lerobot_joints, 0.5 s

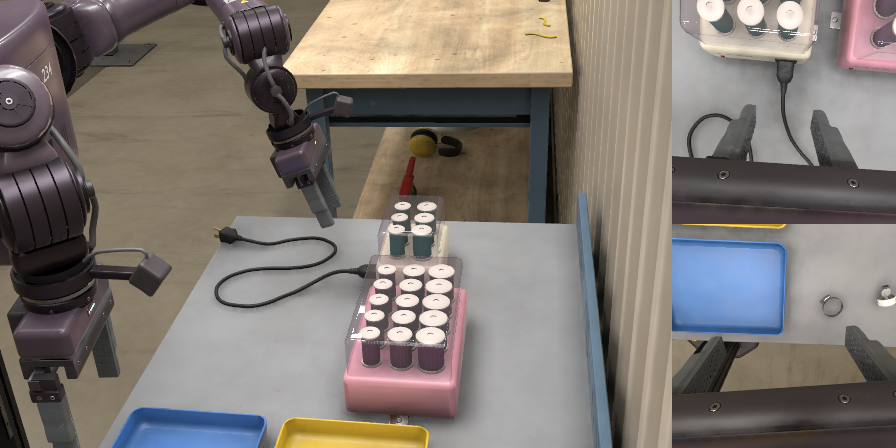R joints 24 135 -20 134 -65 35 125, 292 -400 241, 0 0 -100, 0 -100 0, 110. L joints 103 53 -103 123 -74 -13 152, 464 176 136, 33 -4 -94, -12 -99 0, 50. Torso joints 749. Camera 601 -1039 767, -9 88 -47, 100 6 -7
{"right_j1.pos": 24.0, "right_j2.pos": 135.3, "right_j3.pos": -20.1, "right_j4.pos": 134.4, "right_j5.pos": -65.4, "right_j6.pos": 35.2, "right_j7.pos": 124.5, "right_grip.pos": 100, "left_j1.pos": 103.0, "left_j2.pos": 52.6, "left_j3.pos": -103.4, "left_j4.pos": 123.2, "left_j5.pos": -74.1, "left_j6.pos": -12.7, "left_j7.pos": 152.4, "left_grip.pos": 45, "t1.pos": 749.2}

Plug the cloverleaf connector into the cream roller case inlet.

{"done": true}
